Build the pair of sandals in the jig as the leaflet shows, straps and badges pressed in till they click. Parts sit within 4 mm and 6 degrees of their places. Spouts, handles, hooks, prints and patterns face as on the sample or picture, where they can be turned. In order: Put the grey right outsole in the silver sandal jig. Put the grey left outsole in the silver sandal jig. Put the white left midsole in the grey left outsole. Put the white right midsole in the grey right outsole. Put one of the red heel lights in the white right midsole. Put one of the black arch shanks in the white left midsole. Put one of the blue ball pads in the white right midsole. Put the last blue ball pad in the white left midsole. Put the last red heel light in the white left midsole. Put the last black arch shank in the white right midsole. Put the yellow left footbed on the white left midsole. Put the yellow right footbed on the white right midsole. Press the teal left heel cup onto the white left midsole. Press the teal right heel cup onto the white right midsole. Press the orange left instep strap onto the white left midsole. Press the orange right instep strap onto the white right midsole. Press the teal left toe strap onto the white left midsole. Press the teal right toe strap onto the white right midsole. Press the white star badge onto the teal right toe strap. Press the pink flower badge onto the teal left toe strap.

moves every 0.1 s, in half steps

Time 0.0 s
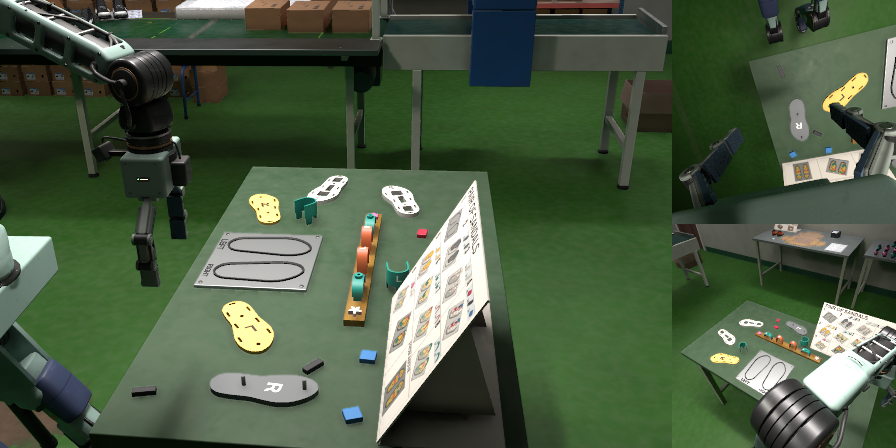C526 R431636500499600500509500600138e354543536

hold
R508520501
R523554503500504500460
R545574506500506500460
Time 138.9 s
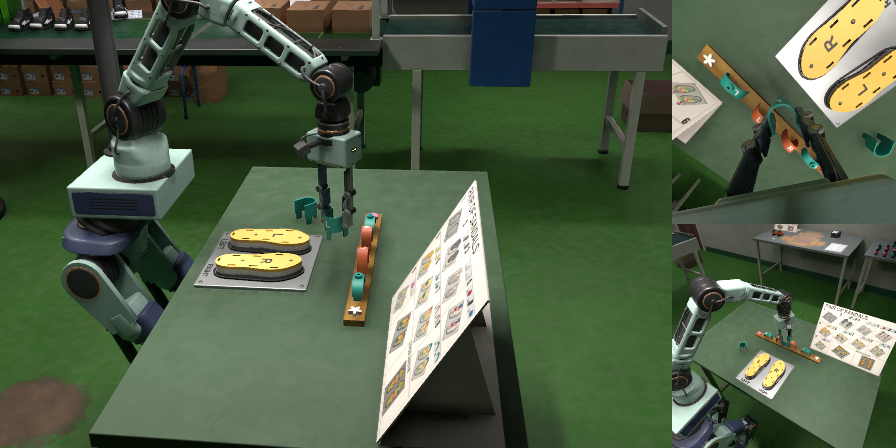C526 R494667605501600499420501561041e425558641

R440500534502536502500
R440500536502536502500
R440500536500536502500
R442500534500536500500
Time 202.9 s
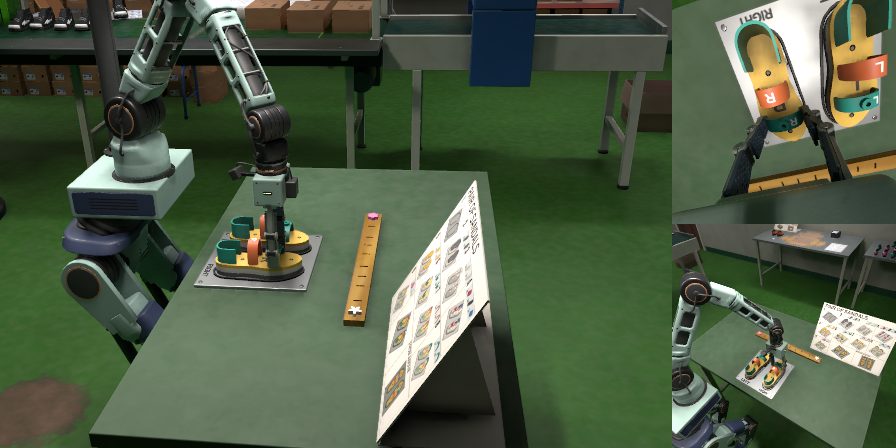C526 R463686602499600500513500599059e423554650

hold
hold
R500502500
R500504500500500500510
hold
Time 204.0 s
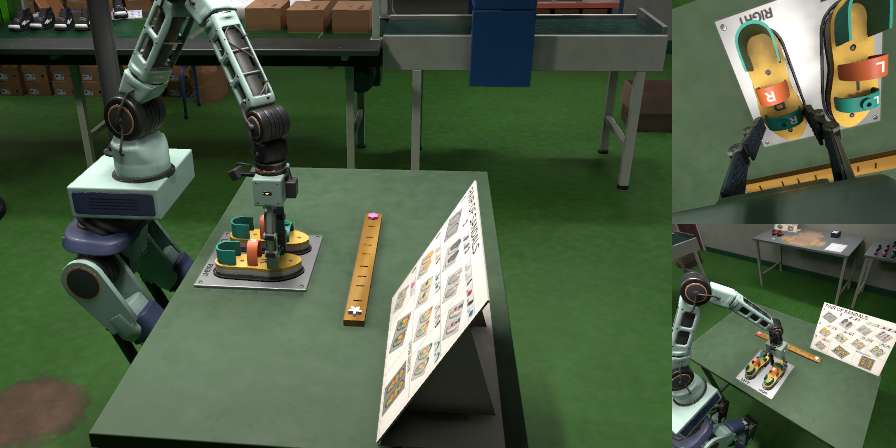C526 R463685602499600500513500599069e423553650

R500458500
R500446500
R507450491e488490516
R519466479500504502473
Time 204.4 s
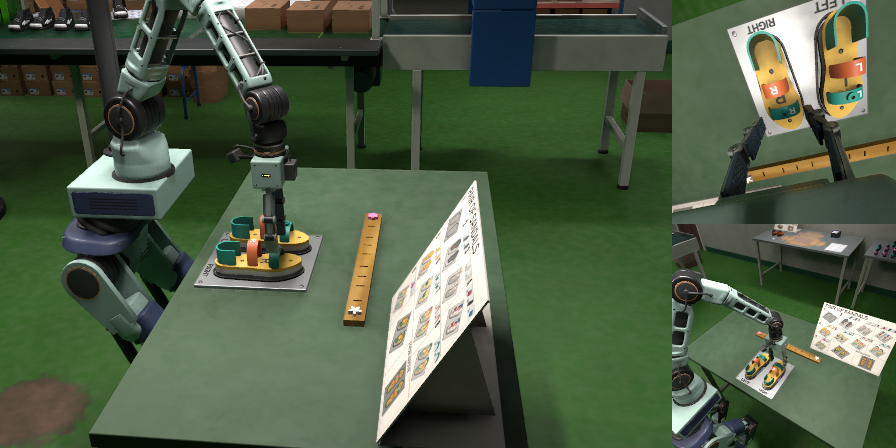C526 R463675601500600500513500599069e418550653

R541482458500508502500
R554496438500510500500
R565502427500512500500
R569502424500512500500
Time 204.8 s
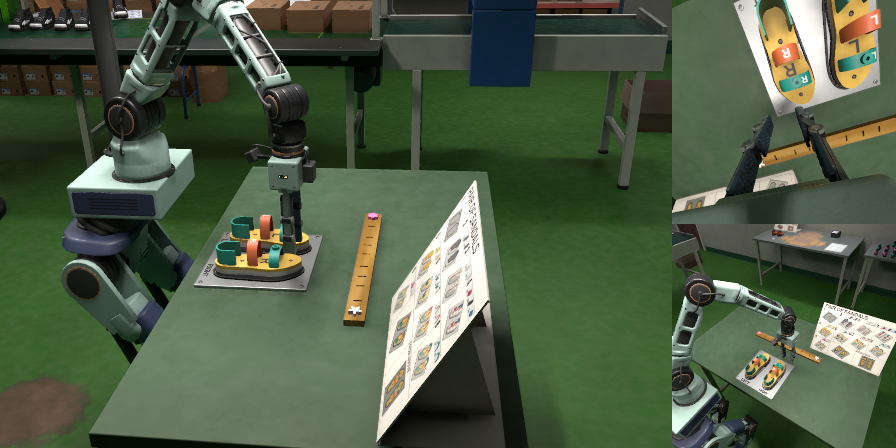C526 R474673589499600501521500598042e428557647

R569500424500512498500
R568504422498512498500
R569518424498512498500
R567534427500512498500
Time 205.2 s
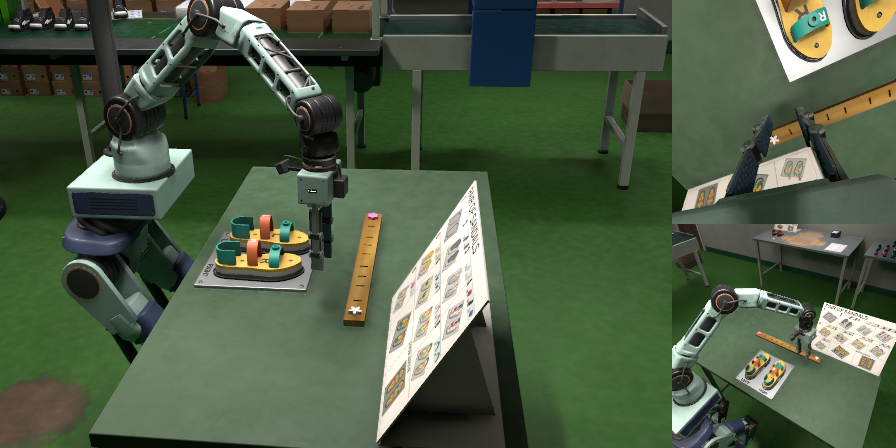C526 R489675572498600501530500596042e439572636

R563550429498512498500
R556556438498510498500
R545546456497508496500
R526530470
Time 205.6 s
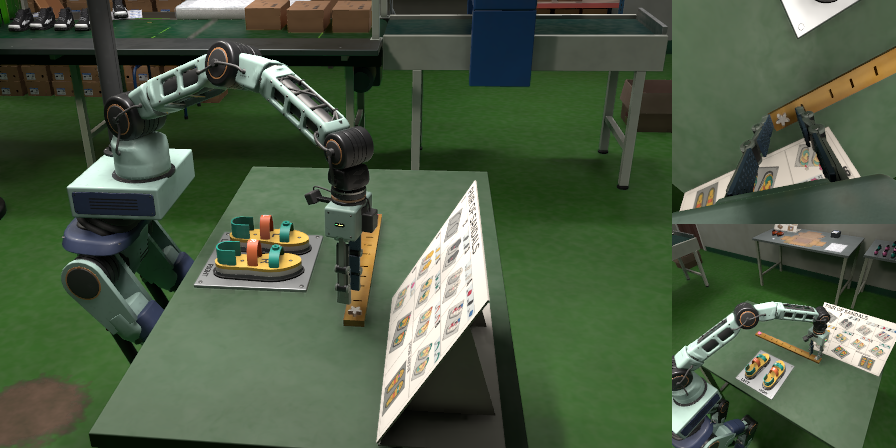C526 R501686559499600501537500593042e447593624

R512512484498502498500
hold
hold
R502500500500500498500
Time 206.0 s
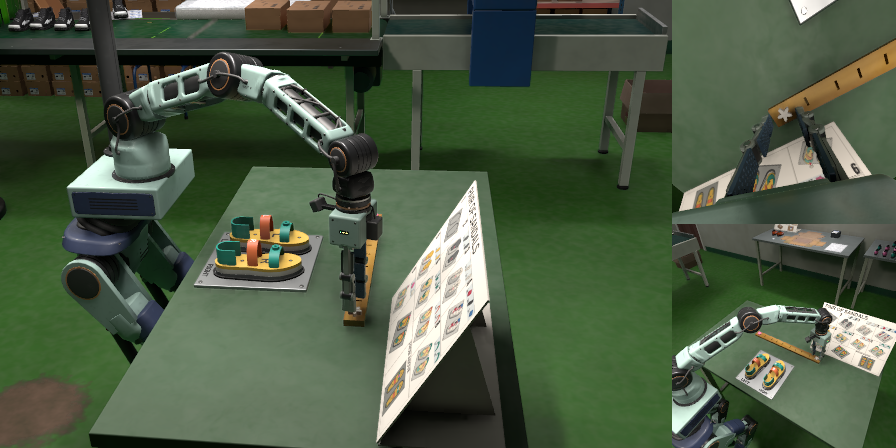C526 R502687557499600500538500592042e447597622

hold
R500500500
hold
hold
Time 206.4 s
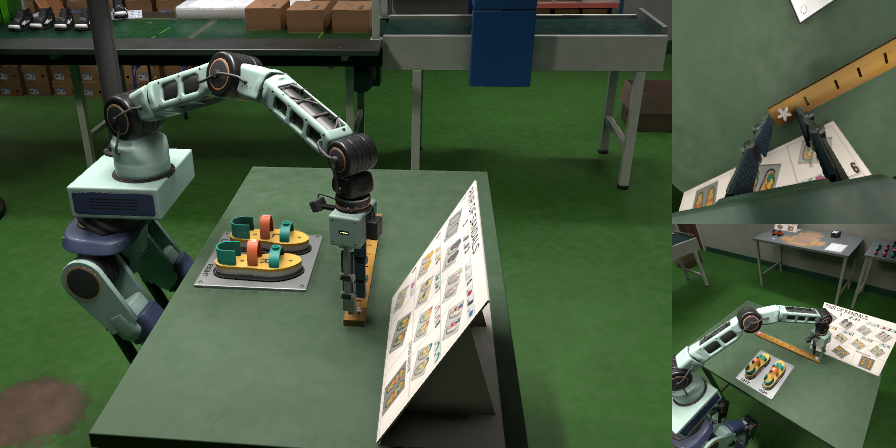C526 R503687557500600500538500592042e447597622

R500508500
R500516500500502500500
R500520500
R500520500
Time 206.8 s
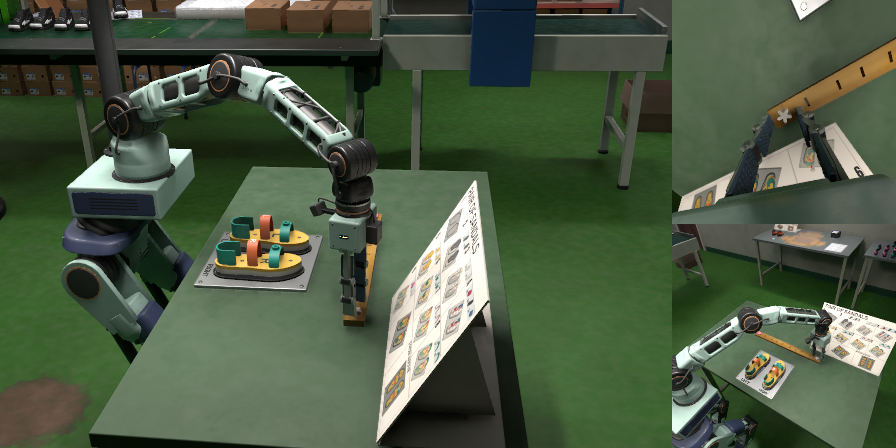C526 R503690557500600500539500592042e447598622

R500514500
R500508500
hold
hold
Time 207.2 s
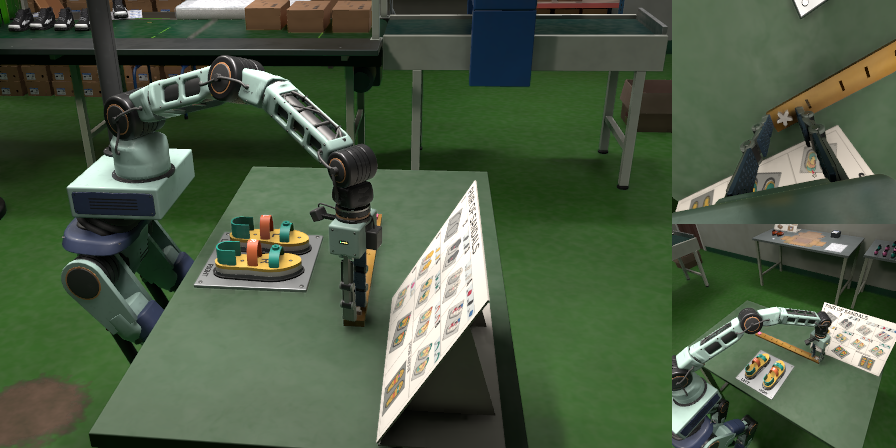C526 R503692557500600500539500592042e448599621

R500500500500500500470
hold
hold
hold
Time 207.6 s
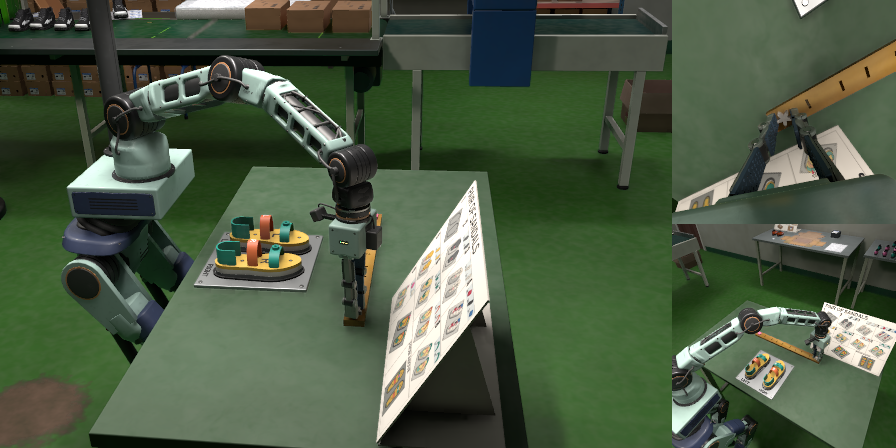C526 R503692557500600500539500592024e448599622

hold
hold
hold
hold
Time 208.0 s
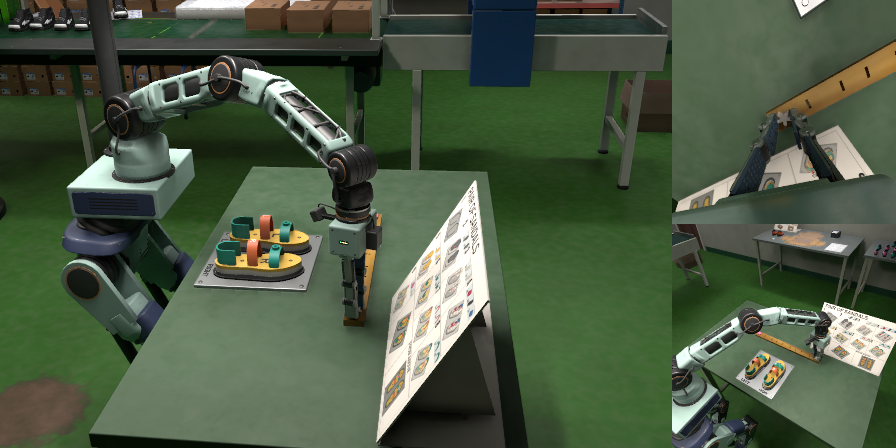C526 R503692557500600500539500592023e448599622

R500486500
R498468502500498500500
R493440509500492500500
R484422518500484500500
